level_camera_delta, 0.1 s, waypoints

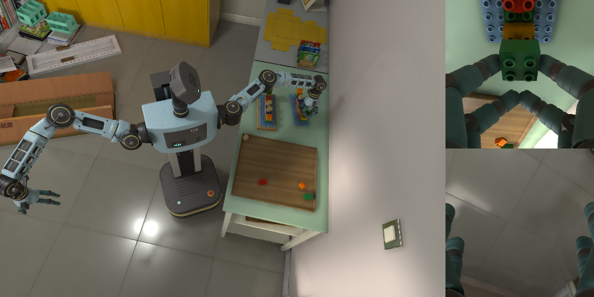R -720 1129 325, 0 100 0, 95 0 31, 112, tips 19 -66 131, 19 66 131, -19 66 131, -19 -66 131. L 578 1254 935, 0 97 -24, 100 0 1, 26, tips 19 21 131, 19 -21 131, -19 -7 127, -19 6 126. Base. Camera 1358, 5 88 48, 100 -5 0

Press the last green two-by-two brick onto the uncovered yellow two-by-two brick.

R500500499 L501504500500502500485t500489497i500519493m500504498r500497498 B500500500
